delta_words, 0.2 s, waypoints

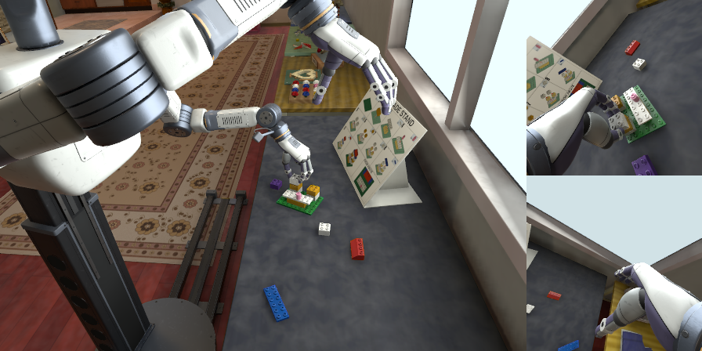R 139 243 572, 0 100 0, 95 0 -31, 96, tips 15 -12 123, 21 106 124, 4 106 125, -13 107 122, -28 104 102. L 72 664 948, -1 100 -2, -85 1 53, 25, tips 15 -26 124, 23 -66 125, 6 -66 125, -10 -42 56, -22 -42 51. Base. Camera 734, -3 57 82, 100 6 0

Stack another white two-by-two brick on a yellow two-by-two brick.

R right 0 L down 3 tipaway 1 close 15t504467487i498518494m499515493r500500501l500500500 B500499500
